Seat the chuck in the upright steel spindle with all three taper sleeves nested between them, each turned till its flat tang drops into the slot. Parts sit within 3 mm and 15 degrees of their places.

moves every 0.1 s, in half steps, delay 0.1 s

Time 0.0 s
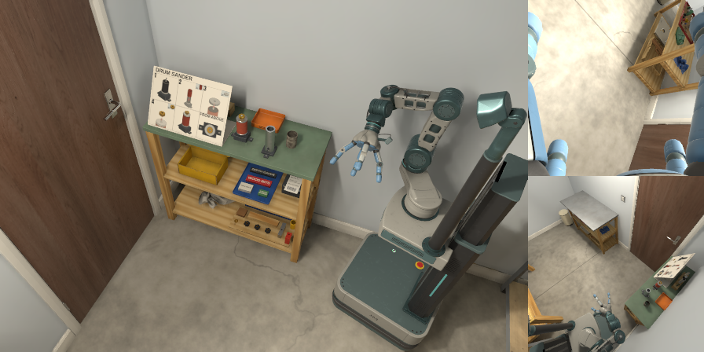C549 R595793511462556426408489539160t500407658i593500658m500593658r407500658e678742549

hold
R500494500
R500480500e500482500
R500464500e500464500
R500454500e500456500
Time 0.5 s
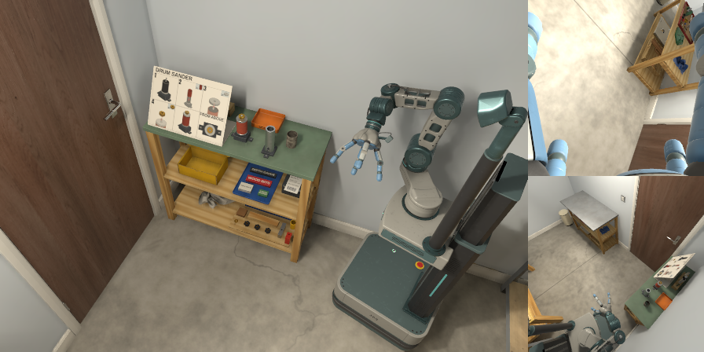C549 R595790511462556426409490539160t500407658i593500658m500593658r407500658e678741549

R500452500e500458500
R500454500e500458500
R500458500e500458500
R500468500e500458500
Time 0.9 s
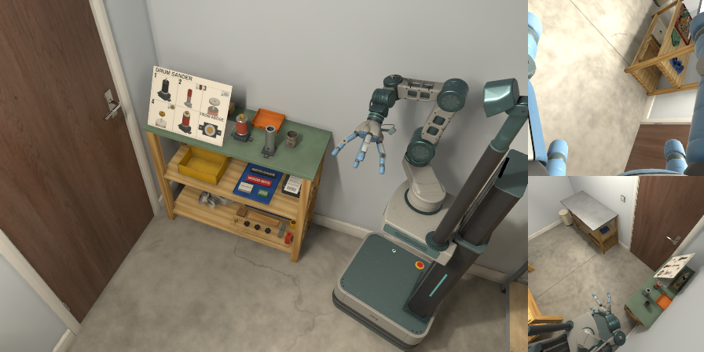C549 R595780511462556426409489539160t500407658i593500658m500593658r407500658e678732549

R500484500e500470500
hold
hold
hold
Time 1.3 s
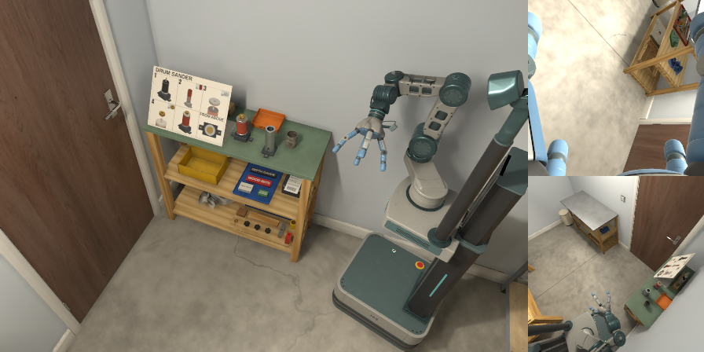C549 R595777511462556426409489539160t500407658i593500658m500593658r407500658e678726549

R500498500
hold
B501500503
B503500510
B505500520
